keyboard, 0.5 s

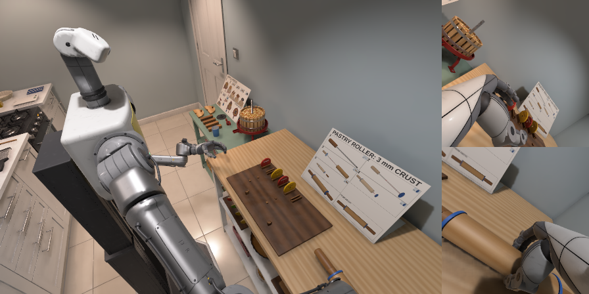R 365 863 172, 0 100 0, 95 0 33, 48, tips 13 17 134, 26 81 135, 7 81 135, -11 46 60. L -89 769 903, 68 0 -73, -73 2 -68, 59, tips 12 -13 134, 25 -88 136, 7 -89 135, -11 -89 132. Base. Camera 1752, -6 63 78, 99 10 0

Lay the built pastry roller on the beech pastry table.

R> f5 w1 x15 thumb 0 0 1
